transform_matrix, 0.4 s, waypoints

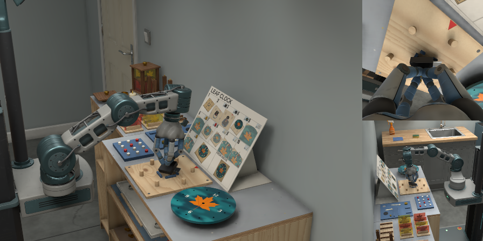R 440 -118 58, -16 -8 -98, -24 -96 12, 1, tips 0 -10 156, 6 0 154, 0 11 157, -15 0 159. Base. Camera -187 -1594 871, 39 84 -38, 91 -42 0
matrix: 0.959 -0.236 -0.160 0.440 -0.251 -0.964 -0.085 -0.118 -0.135 0.121 -0.983 0.058; gripper: 0.001; thumb: 0.000 -0.010 0.156; index: 0.006 0.000 0.154; middle: 0.000 0.011 0.157; ring: -0.015 0.000 0.159
base: 0.000 0.000 0.000

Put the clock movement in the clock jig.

matrix: 0.956 -0.261 -0.135 0.441 -0.272 -0.960 -0.069 -0.117 -0.112 0.103 -0.988 0.056; gripper: 0.000; thumb: 0.000 0.000 0.151; index: -0.006 0.000 0.147; middle: 0.000 -0.006 0.146; ring: 0.007 0.000 0.146
